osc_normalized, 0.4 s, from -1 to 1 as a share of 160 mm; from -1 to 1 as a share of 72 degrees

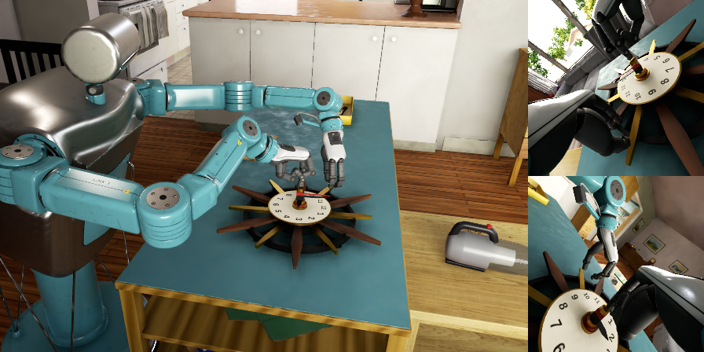R 665 94 114, 26 15 -95, 83 47 30, 0, tips 21 44 81, 18 46 124, 6 43 74. L 732 222 63, 0 0 -100, -41 91 0, 25, tips 16 -27 124, 21 -66 125, 4 -66 125. Base. Camera 772 -893 655, -18 87 -47, 98 21 1

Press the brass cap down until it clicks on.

[0.006, 0.007, 0.128, -0.008, 0.008, 0.007, 1.00, 0.000, 0.000, 0.000, 0.002, -0.016, -0.006, 0.000, 0.000, 0.000, 0.000, 0.000, 0.000, 0.000, 0.000, 0.000, 0.49, 0.000, 0.000, 0.000, 0.000, 0.000, 0.000, 0.000, 0.000, 0.000, 0.000, 0.000, 0.000]
